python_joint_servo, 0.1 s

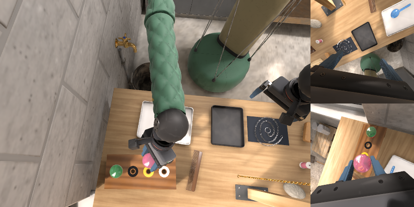R joints 73 -5 -70 50 43 -72 69, 1042 222 246, 48 8 -87, -22 -95 -21, 49. L joints 64 67 -62 120 83 -98 50, 652 375 320, 0 0 -100, 0 -100 0, 110. Torso joints 750. Camera 1041 248 912, -22 -22 -95, -72 70 0
right.servo_j([1.272, -0.081, -1.215, 0.872, 0.753, -1.260, 1.202])
right.gripper.move(0.049)
left.servo_j([1.124, 1.167, -1.090, 2.097, 1.447, -1.711, 0.880])
left.gripper.move(0.110)
torso.move(0.750)

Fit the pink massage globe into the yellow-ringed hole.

right.servo_j([1.283, -0.123, -1.245, 0.795, 0.704, -1.180, 1.148])
right.gripper.move(0.039)
